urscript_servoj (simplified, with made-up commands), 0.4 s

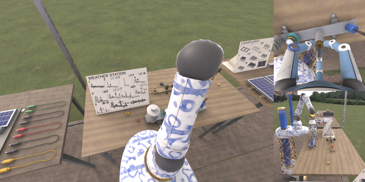R joints 16 20 -39 114 15 52 69, 324 -301 180, 0 0 -100, -67 -74 0, 29, tips 0 -23 147, 19 11 146, -20 11 146. Torso joints 587. Base. Head -14 50. Camera 15 132 757, 62 -16 -77, -25 -97 0
servoj([0.2804, 0.3471, -0.6726, 1.9823, 0.2701, 0.9051, 1.2110])
rq_move(204)
set_thumb([0.000, -0.023, 0.147])
set_index([0.019, 0.011, 0.146])
set_middle([-0.020, 0.011, 0.146])
set_torso([0.587])
set_base([0.000, 0.000, 0.0000])
set_head([-0.2480, 0.8781])

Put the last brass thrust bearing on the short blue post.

servoj([0.1405, 0.1477, -0.6488, 1.9740, 0.0943, 1.0589, 1.1971])
rq_move(184)
set_thumb([0.000, -0.028, 0.147])
set_index([0.024, 0.014, 0.146])
set_middle([-0.025, 0.014, 0.147])
set_base([0.000, 0.000, -0.0003])
set_head([-0.2454, 0.8786])
